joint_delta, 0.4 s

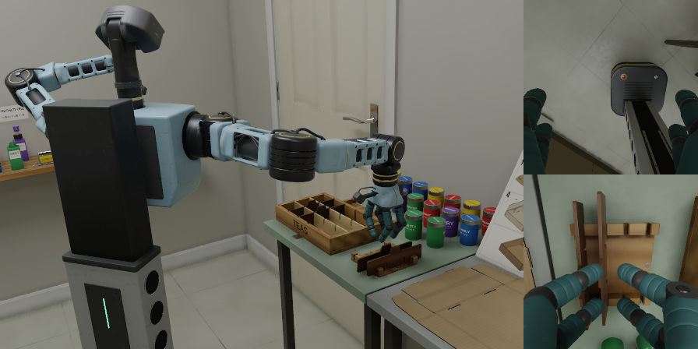R joints 87 129 -97 107 -90 80 108, 187 -604 87, 1 2 -100, 65 76 2, 12, tips 19 -14 131, 19 14 131, -19 14 131, -19 -14 131. L joints 139 63 -111 125 -59 98 -30, 345 221 293, 0 0 -100, 0 -100 0, 112, tips 19 66 131, 19 -66 131, -19 -66 131, -19 66 131. Torso joints 665. Base. Camera -1005 -790 649, 87 37 -31, 37 -93 -7

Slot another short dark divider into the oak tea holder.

R497504496494495492491501t500500500i500500500m500500500r500500500 B500500500
